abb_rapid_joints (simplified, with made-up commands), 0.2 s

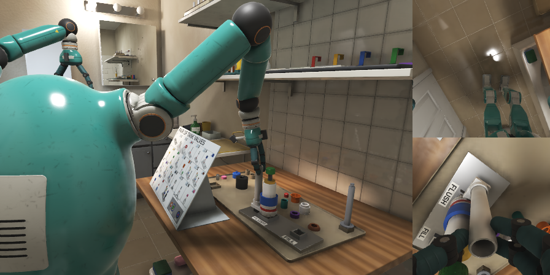R joints 30 138 -57 125 106 -50 28, 211 -565 175, -4 -21 -98, 94 -33 3, 18, tips 0 -19 144, 12 17 146, -12 15 147. L joints 116 56 -66 71 -72 115 -43, 492 192 443, 0 0 -100, 0 -100 0, 126, tips 0 75 145, 12 -74 147, -12 -74 147. Torso joints 482. Base. Camera -646 -380 463, 98 0 -21, 0 -100 1
T_ROB_R: MoveAbsJ [29.6,137.8,-57.3,124.8,105.8,-49.9,27.9], v10, fine, tool0;
T_ROB_R: g_MoveTo 17.9;
T_ROB_R: Set_thumb [0.0,-18.9,144.0];
T_ROB_R: Set_index [11.5,16.8,145.8];
T_ROB_R: Set_middle [-11.5,15.3,146.7];
T_ROB_L: MoveAbsJ [115.9,55.5,-66.5,70.9,-72.0,115.2,-43.3], v10, fine, tool0;
T_ROB_L: g_MoveTo 126.1;
T_ROB_L: Set_thumb [0.0,75.1,145.4];
T_ROB_L: Set_index [11.5,-74.0,146.6];
T_ROB_L: Set_middle [-11.5,-74.0,146.5];
Set_torso [481.6];
Set_base [0.0,0.0,0.0];

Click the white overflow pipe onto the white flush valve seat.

T_ROB_R: MoveAbsJ [29.4,137.4,-57.0,124.6,105.7,-50.3,28.0], v10, fine, tool0;
T_ROB_R: g_MoveTo 22.0;
T_ROB_R: Set_thumb [0.0,-20.9,144.0];
T_ROB_R: Set_index [11.5,19.9,145.8];
T_ROB_R: Set_middle [-11.5,17.6,146.5];
T_ROB_L: MoveAbsJ [115.8,55.3,-66.6,70.6,-72.1,115.1,-43.4], v20, fine, tool0;
Set_base [-0.3,0.1,0.0];
